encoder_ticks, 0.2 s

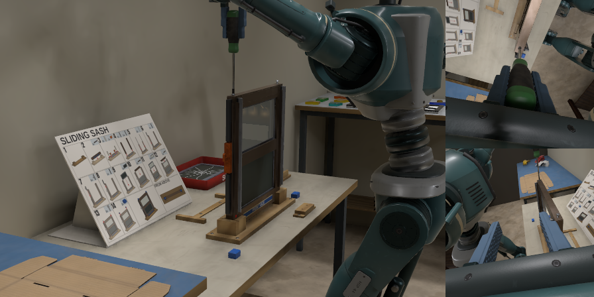R joints 123 106 -107 116 164 -85 -71, 277 -297 483, -2 98 -21, 100 2 0, 56. L joints 126 38 -88 104 124 -105 -11, 363 134 516, 0 0 -100, -99 -12 0, 29. Torso joints 427. Base. Camera -308 1478 558, 45 -87 -21, -89 -46 0
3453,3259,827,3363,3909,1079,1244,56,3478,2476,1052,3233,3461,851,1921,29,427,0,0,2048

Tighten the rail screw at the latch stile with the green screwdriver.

3453,3258,826,3363,3909,1080,1243,56,3469,2477,1056,3237,3455,848,1570,0,428,0,0,2048
